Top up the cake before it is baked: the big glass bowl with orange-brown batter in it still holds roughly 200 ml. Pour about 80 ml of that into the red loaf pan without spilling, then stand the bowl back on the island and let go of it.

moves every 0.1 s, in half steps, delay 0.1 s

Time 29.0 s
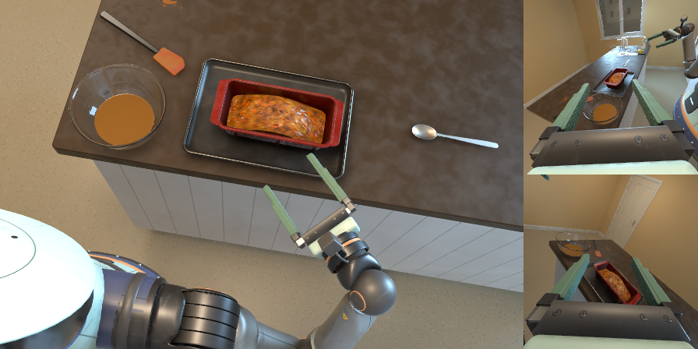C568 R521694334451515586580467551080e533751259 L395687364595516528528504404080e323741320

hold
R498502505
R492504513499498498500
R481506530496496495500
R470512547493496492500
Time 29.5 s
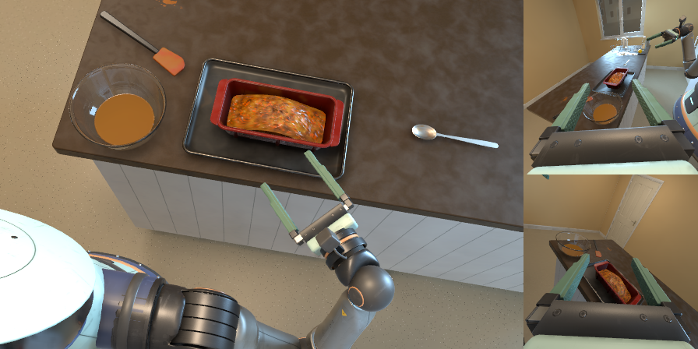C568 R519695338450517585578467552080e534750260 L395687364595516528528504404080e323741320

R452518557489494487500
R437522562486490484500
R425526563483488483500
R417530555481488483500
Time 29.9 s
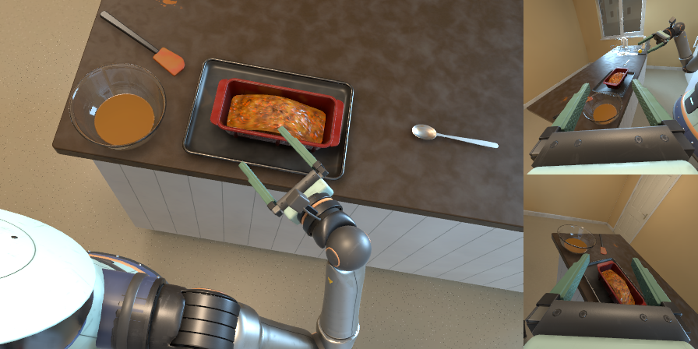C568 R506700351448531579571464561080e544740263 L395687364595516528528504404080e323741320

R421530541483488483500
R430526529486490484500
R435524521489492487500
R440522517490492489500e534408530
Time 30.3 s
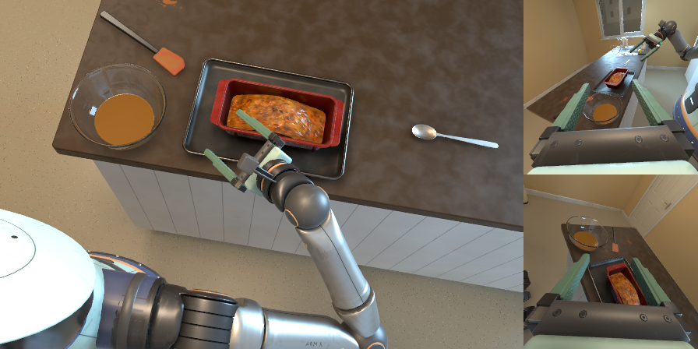C568 R491706359447546571561463570080e556720269 L395687364595516528528504404080e323741320

R449520512490492491500e516444545
R457518509490494491500e500492566
R457516509490494491500e484526586
R445522511490492489500e470536606
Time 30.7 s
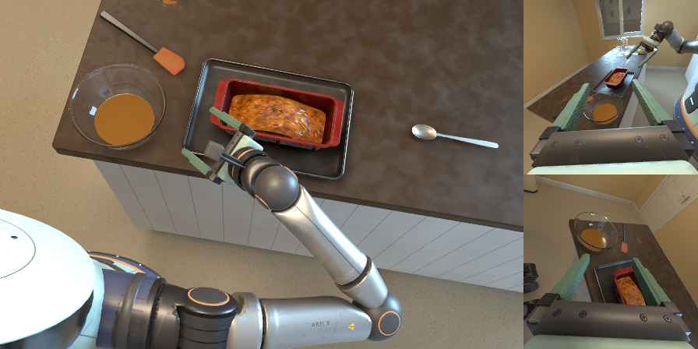C568 R481710361448556565555464575080e557716283 L395687364595516528528504404080e323741320

R425530510486490484500e454530629
R412536508483488481500
R406540505483488481500
R410544502483488483470
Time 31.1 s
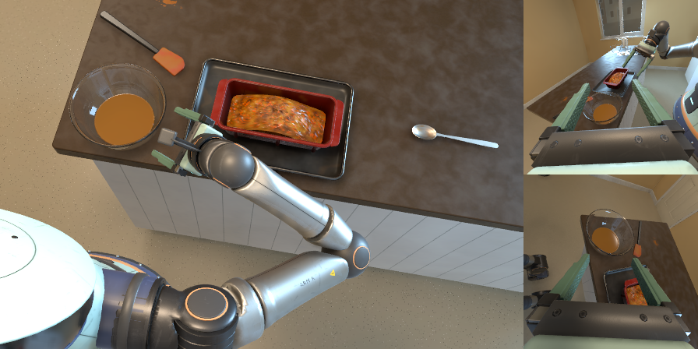C568 R462718364451570553544468584080e544720311 L395687364595516528528504404080e323741320

R411544502483490483500
R411548502486490484500
R411552502486490484500
R423554504487492488500
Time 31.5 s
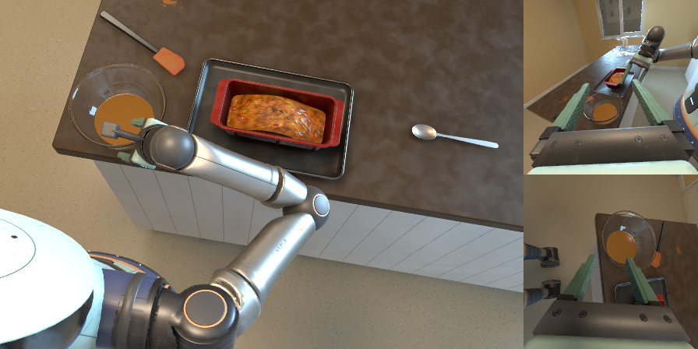C568 R443729364458581540534473590050e527720329 L395687364595516528528504404080e323741320

R436552506491494493500
R454546508496496495500
R473530507
R487516507
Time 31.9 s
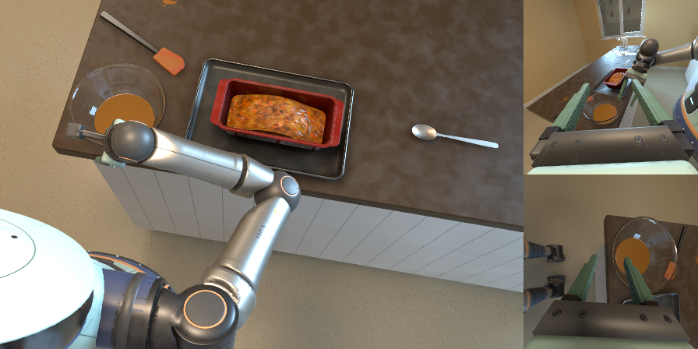C568 R432739366461585536530475592050e517722333 L395687364595516528528504404080e323741320

R497508503498500501500
hold
hold
R498506505500500500490
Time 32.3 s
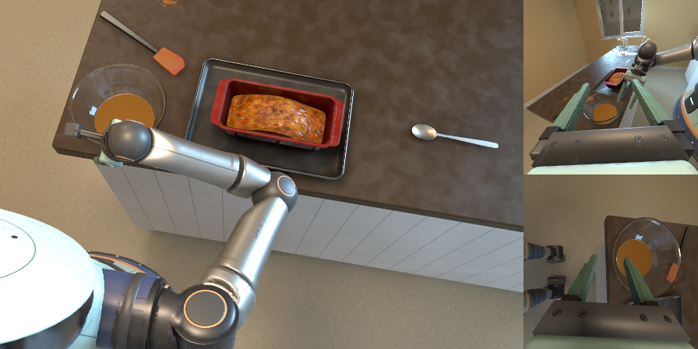C568 R431740367460585535530476592050e517723333 L395687364595516528528504404080e323741320

R495516510
R491530518
R487542524
R484548527
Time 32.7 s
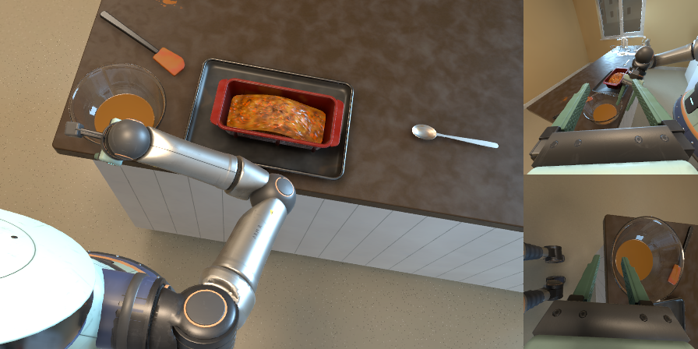C568 R430746370461585535530476592040e516725333 L395687364595516528528504404080e323741320

R483550525
R484542521501500502500
R486532515
R489522510
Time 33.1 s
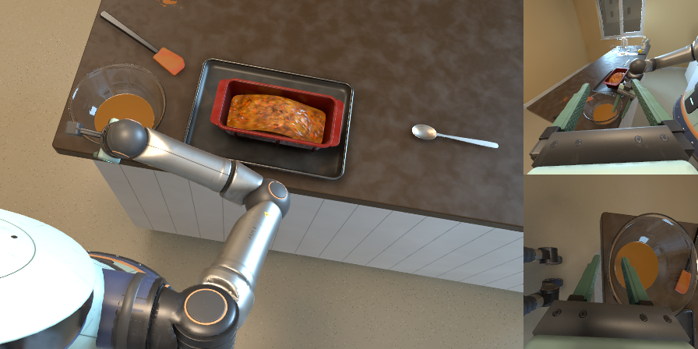C568 R427755375460585535530476592040e513729332 L395687364595516528528504404080e323741320

R493512505
hold
R500502500
R500500500500500500460
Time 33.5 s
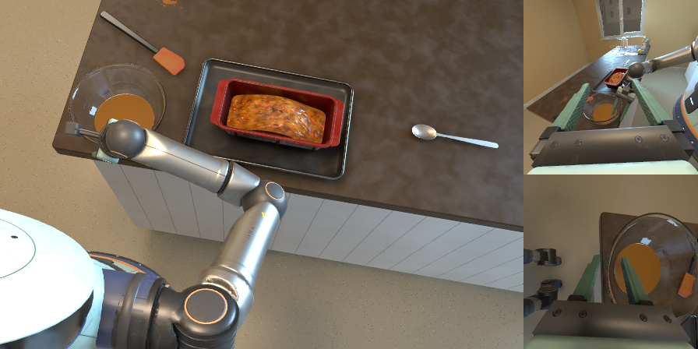C568 R426757376460585535530476592040e513730331 L395687364595516528528504404080e323741320

hold
hold
hold
hold
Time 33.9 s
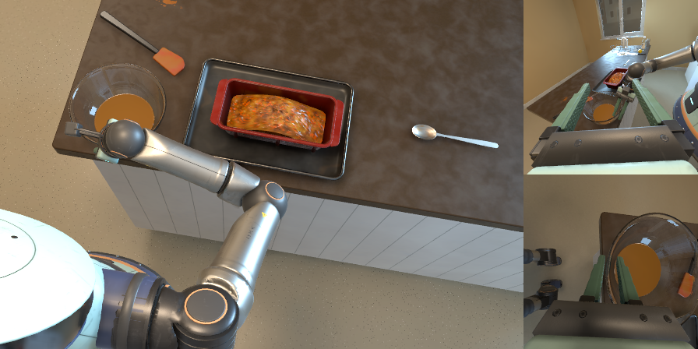C568 R426757376460585535530476592012e513730332 L395687364595516528528504404080e323741320

hold
hold
hold
hold
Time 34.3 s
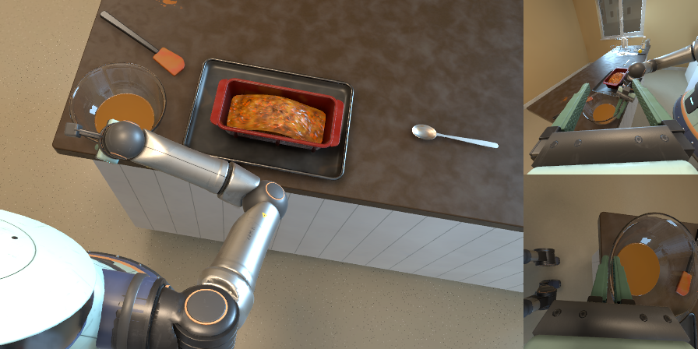C568 R426757376461584536530474592008e513730332 L395687364595516528528504404080e323741320

hold
R497500499
R497494499
R497482499
R497470499
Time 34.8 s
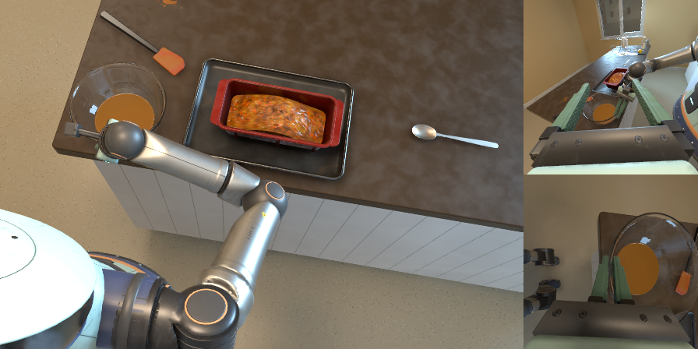C568 R426756376461585536530475592008e513729332 L395687364595516528528504404080e323741320

R499456498
R501446502e492480513
R503444501510500499500
R501454502
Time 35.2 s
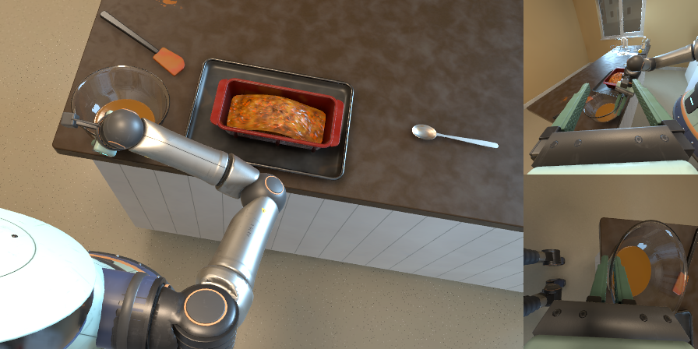C568 R426748375460586532530479593012e511725335 L395687364595516528528504404080e323741320

R501466502508500497500
R500482500
R502488499
hold
